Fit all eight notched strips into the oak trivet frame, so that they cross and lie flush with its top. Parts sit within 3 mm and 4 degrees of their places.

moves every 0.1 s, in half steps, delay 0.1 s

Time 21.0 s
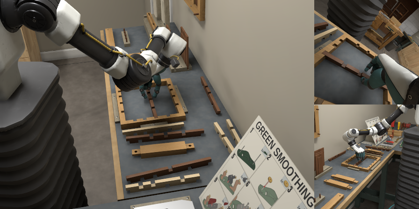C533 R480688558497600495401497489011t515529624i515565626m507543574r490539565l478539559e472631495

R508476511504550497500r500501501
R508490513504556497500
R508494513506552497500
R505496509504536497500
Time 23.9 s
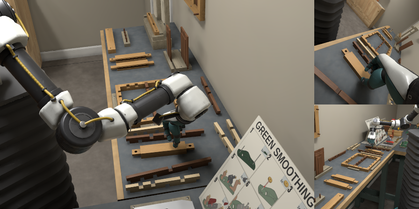C533 R498684469500600500460500592011t515529624i515565626m507543574r490540566l478539559e438626414

B503508443
B502507451
B501506459
B501505469
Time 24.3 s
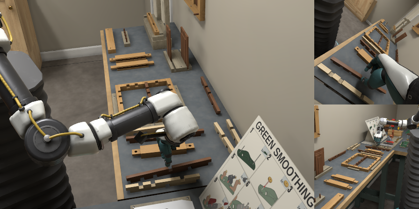C533 R492684451500600500475500597011t515529624i515565626m507543574r490540566l478539559e425626407

B501503478
B501501488
hold
hold
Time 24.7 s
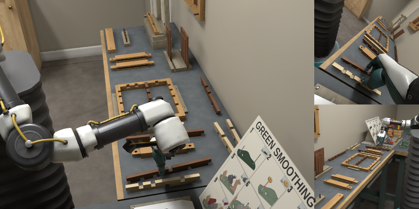C533 R489684445500600500481500598011t515529624i515565626m507543574r490540566l478539559e421626405

hold
hold
hold
hold
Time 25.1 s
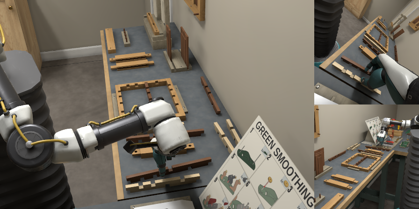C533 R490684445500600500481500598011t515529624i515565626m507543574r490540566l478539559e421626405

hold
hold
R500500498
R499506494500502500500
R497516490500504500500
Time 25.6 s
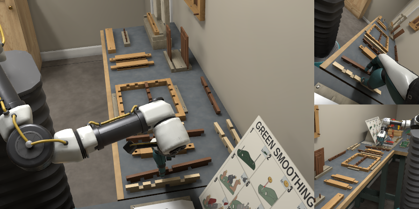C533 R490684444500600500481500598011t515529624i515565626m507543574r490540566l478539559e421626405

R496528486500504500500
R496534488
R499532494500502498500
R500522498
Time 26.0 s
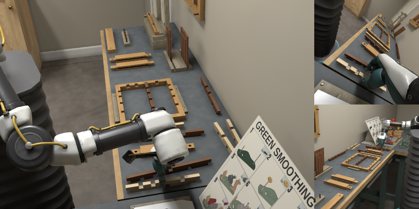C533 R489691442500600500483500599011t515529624i515565626m507543574r490540566l478539559e420628406

R498512500
hold
R498498502
hold
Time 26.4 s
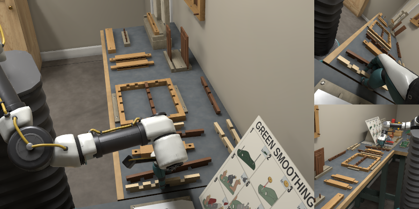C533 R489693442501600500483500599011t515529624i515565626m507543574r490540566l478539559e420628407

hold
Rt500505500i500495500
hold
Rt500505500i500494500
Rt500504500i501494500
Rt500504500i501494500
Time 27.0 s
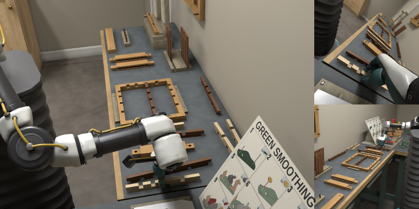C533 R489693442500600500483500599003t515534624i516560626m507543574r490540566l478539559e420628407

Rt500502499i500497499
Rt501507497i501493497m500500499r500500499l501500499
Rt501512496i502489496m500500497r500500497l501500497
R498494502t501513496i502488496
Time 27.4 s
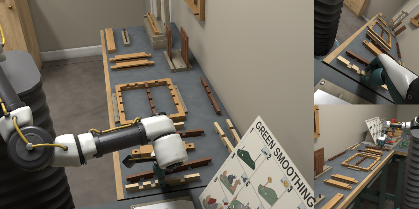C533 R489693442501600500483500599001t515535624i516557625m507544573r490540565l479539559e420628407

R498486502t501513496m500500497r500500497l501500497
R499468504i502487495m500500497r500500497
R497448508500502500500m500500497l500500498
R493444523500506500500m500500497r500500497l500500498
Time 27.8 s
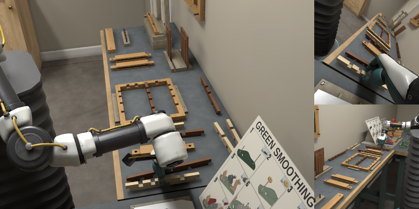C533 R489689442501600500484500599000t515535624i516557625m507544569r491540561l479540555e420626404

R486456546502512500500
R482472573502518500500m500500497r499501497l500501498
R477486594502522498500
R477494598504524497500i502488496m500500497l500501498
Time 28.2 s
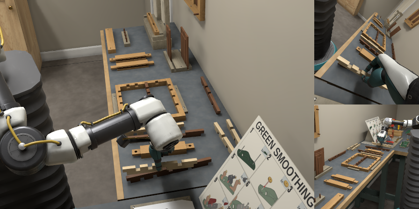C533 R487682453501600501493499600000t515535624i516557625m507544566r490541558l479540553e416628404

R480498588504522497500
R485498565502516498500t502513496m500501498r500501499l500501499
R491498538500510498500
R496498517
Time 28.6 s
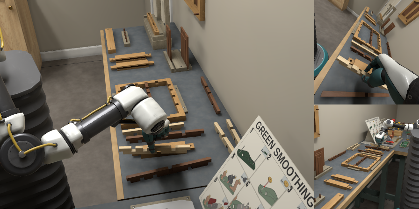C533 R483682469503600502507498600000t515535624i516557626m507545563r490541557l478541551e411637412

R499498506r500502499
hold
hold
B501502501
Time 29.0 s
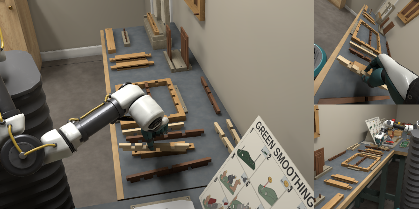C533 R483682470503600502508498600001t515536624i516557626m507545563r490543556l478542551e410637413

B504510504
B509520509
R497496508500500500500 B513531514
R500496512 B517541518
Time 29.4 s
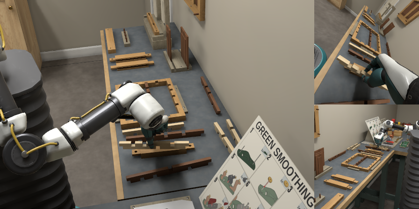C533 R483682477503600503506497600001t515536624i516557626m507545563r490543556l478542551e412637422

B520550521
R501498504 B523556524
B524560526
B525562528
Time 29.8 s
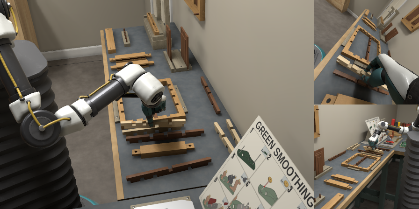C533 R482682510503600502500498600001t515536624i516557626m507545563r490543556l478542551e414637450

B525562528
B524561527
B523558525
B521551522
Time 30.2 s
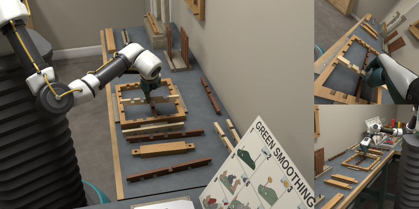C533 R478682547502600503492498600001t515536624i516557626m507545563r490543556l478542551e415637482

B518543519
B514534515
B510525511
B505514506
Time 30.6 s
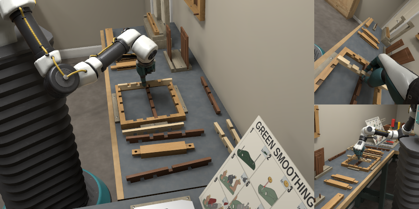C533 R473682572502600502487498599001t515536624i516557626m507545563r490543556l478542551e414637501

hold
hold
hold
hold
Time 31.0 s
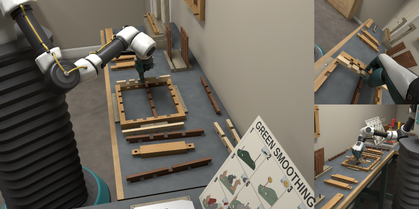C533 R472682574502600503486497599001t515536624i516557626m507545563r490543556l478542551e414637502

hold
hold
hold
hold
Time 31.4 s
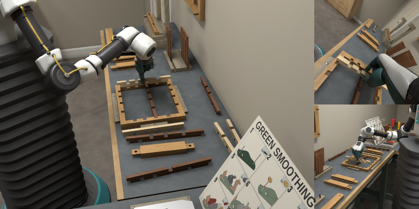C533 R472682575502600503486498599001t515536624i516557626m507545563r490543556l478542551e414637503

hold
hold
Rt502512496i502487495l501499501
hold
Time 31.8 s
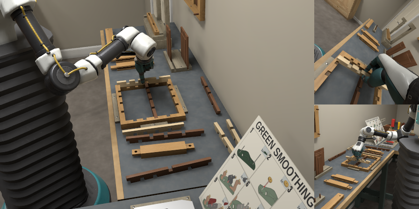C533 R472682575502600503486497599001t515536624i516557626m507545563r490543556l478542551e414637503

hold
Rl501499501
hold
Rl501499501
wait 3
R499498504
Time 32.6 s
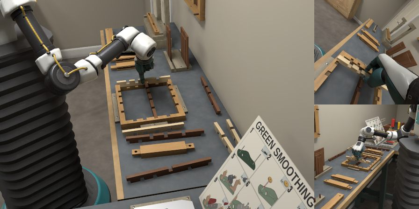C533 R472682575502600503486498599001t515535624i516557625m507545563r490543556l479540552e414637503

R499502506502496500500
R501504506
R501508504
R498510500
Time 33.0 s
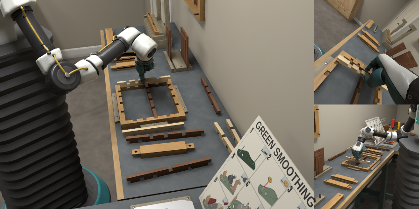C533 R473683576502600504484496599001t515535624i516557625m507545563r490543556l479540552e414638504

R498510500
R498508500
R498508502
R498508502
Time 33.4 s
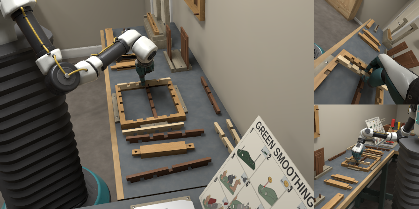C533 R473686575502600504484497599001t515535624i516557625m507545563r490543556l479540552e413639505

R498508502
R498508502
R498508500
R500508500
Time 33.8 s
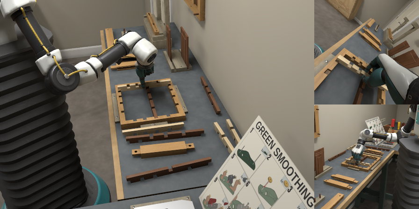C533 R472688576502600504484496599001t515535624i516557625m507545563r490543556l479540552e412639506

R500508500
R498508502
R498508502
R498508502
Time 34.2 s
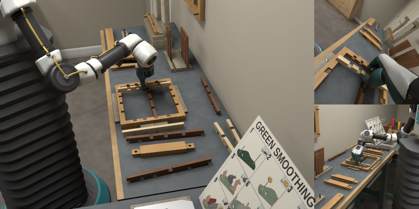C533 R473690576502600504484497599001t515535624i516557625m507545563r490543556l479540552e412640507

R498508500
R498508500
R498508500
R498508502
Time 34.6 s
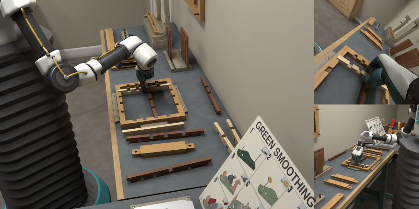C533 R472692575502600504484497599001t515535624i516557625m507545563r490543556l479540552e411641508

R498508502
R498506502
hold
hold
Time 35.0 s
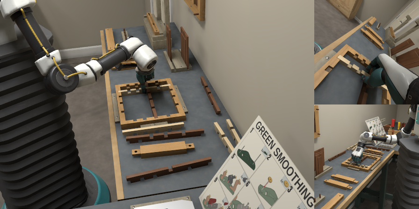C533 R472694576502600504484496599001t516535624i516556625m507545563r490543556l479540552e411641509

hold
Rt501506498i501494498l500499501
Rt500501500i500500501l500500501
Rt500498500i500502500l500501500
Rt500496500i500504499l500501500
Rt500494500i499506499m500500502r500499502l500500501
Ri499506500m500497504r500498505l500500503
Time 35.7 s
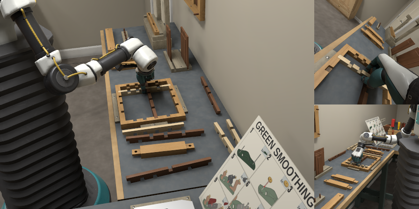C533 R472694576502600504484497599006t515531624i516560625m507545563r490543556l478540553e411641509

Rt499498500m499500505r500499504l500500503
Rm499500504r500497504
R498490502t500501500m500502505r500498504l500500502
R498478502m500500506
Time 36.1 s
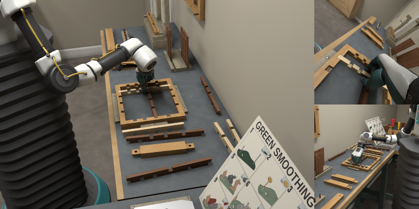C533 R472694576502600504484497599011t515528624i515565625m506544568r490540562l478540556e411641509

R499464496r500500502l501500502
R500450488m500499503r500500502
R506450467l500500502
R514466442l500500501
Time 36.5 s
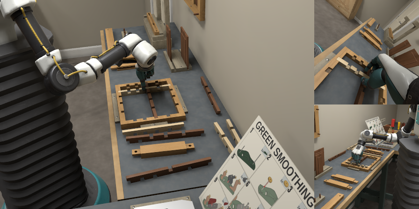C533 R473686574502600504484497599010t515529624i515565625m506543574r490540565l479540558e414636501

R522484412498502500500r500501501
R527494391l501499501
R528496379498502502500
R529498377498502502500
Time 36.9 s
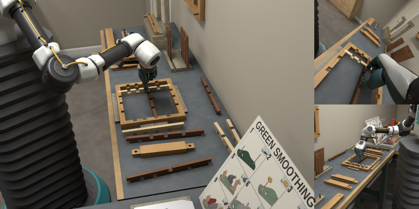C533 R477684554502600503485498599010t515529624i515565625m507543574r490540566l479539560e420617482

R529498377
R531496375498502500500
R531496375498504502500
R529496377498504502500
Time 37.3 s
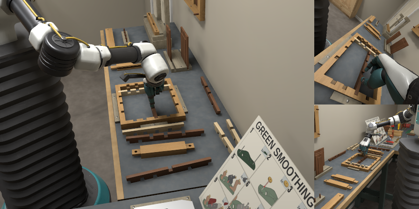C533 R484684528502600502487499599010t515529624i515565625m507543574r490540566l479539560e426596474

R528496381
R523496392498502502500
R518498413
R512504440
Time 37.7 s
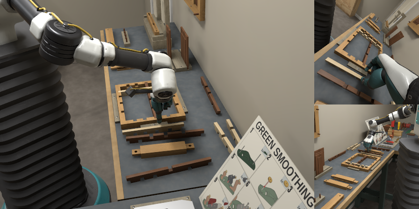C533 R490684504500600501489499599010t515529624i515565625m507543574r490540566l479539560e428595475

R504510469498500500500
R499514490
R498510498
hold
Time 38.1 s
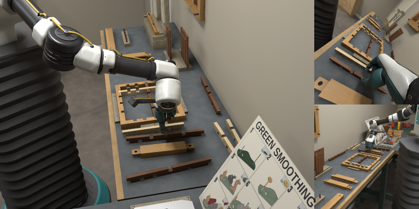C533 R491687497500600501489499599010t515529624i515565625m507543574r490540566l479539560e427600477

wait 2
R496496503
hold
R496500503
R496506503498500500500
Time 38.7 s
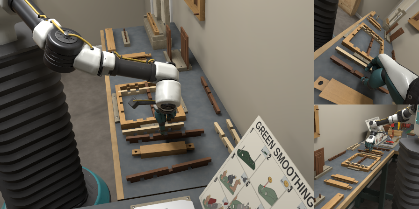C533 R491687497500600500489500599010t515529624i515565625m507543574r490540566l479539560e427601477

R496518503
R497524505498502500500
R496522503
R496512503
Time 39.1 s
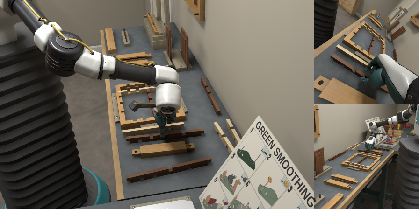C533 R491692498500600499490501599010t515529624i515565625m507543574r490540566l479539560e427606480

R498504502500500498500
hold
hold
hold
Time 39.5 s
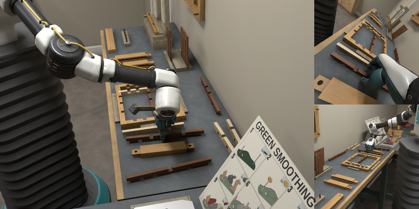C533 R491693498500600499490501599010t515529624i515565625m507543574r490540566l479539560e427607480

hold
hold
R496494503
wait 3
Rt500505500i500495500
hold
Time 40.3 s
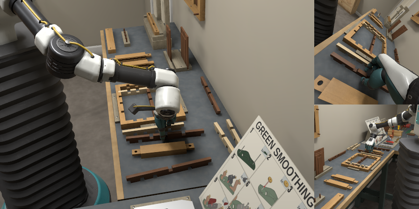C533 R491693498500600499490501599009t515530624i515564625m507543574r490540566l479539560e427606480

Rt500505500i501495500
Rt500505500i501495500
Ri501495500
Rt500501499i500499499
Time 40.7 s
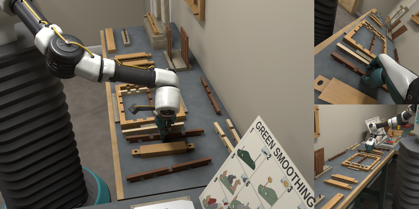C533 R491693498500600499490501599001t515535625i516559626m507543574r490540566l479539560e427606480

Rt500506498i500495498m500500499r500500499l500500499
Rt501511496i501490496m500500497r500500497l500500497
Rt501513496i502488496l501500497
Rm500500497r500500497
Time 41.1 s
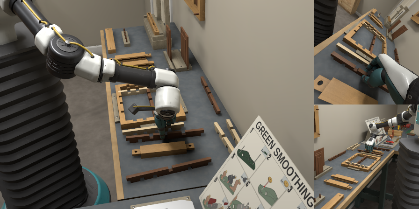C533 R491693498500600499490501599000t515536624i516558625m507543572r490540564l479539557e427606480

R498490502i502488496m500500497r500500497l501501497
R498482502m500500497
R499466504m500500497r500500497l500500498
R499446508500504500500m500500497r500500497l500500498
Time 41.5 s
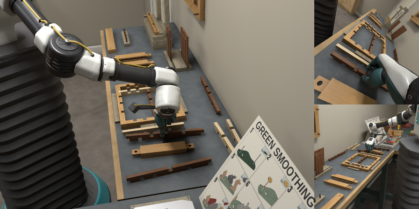C533 R491690498500600499490501599000t515536624i516558625m507544568r491540560l479540554e427603478

R506442525500510500500
R513456551500518500500m500500497r499501498l500501498
R521474576500528500500
R523488594500538498500
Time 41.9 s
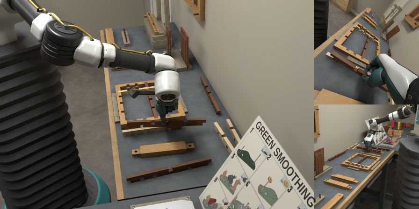C533 R494682507500600499502501600000t515536624i516558625m507544565r490541558l479540552e428593474

R522494604500546498500m500501498r500501499l500501499
R514496601502548498500
R507496594502546498500
R497498583499544496500r500501499
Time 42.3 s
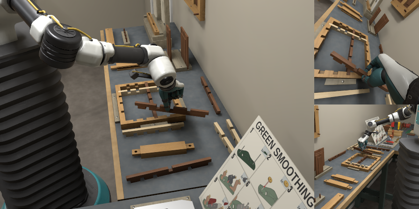C533 R498682527500600499534501594000t515536624i516558625m507545563r490542557l478541551e426598474

R490498576499544496500
R482498573502546498500
R473498566502546498500
R464498560500546498500
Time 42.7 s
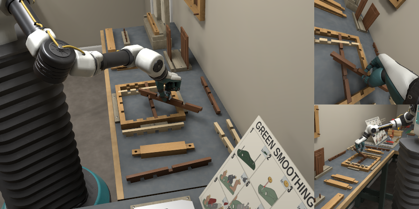C533 R495682541501600499562500579000t515536624i516558625m507545563r490542556l478541551e417612477

R457496552499546496500
R448496546499548496500
R436498537498548498500
R427498530498548498500
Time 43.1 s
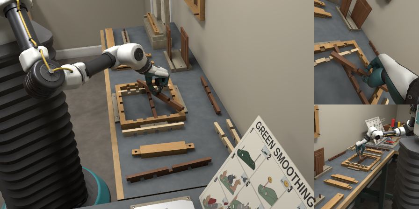C533 R484682551502600498584499554000t515536624i516558625m507545563r490542556l478541551e403630484

R422498523498546498500
R417498513498544498500
R418498507498540498500
R430504504498534498500
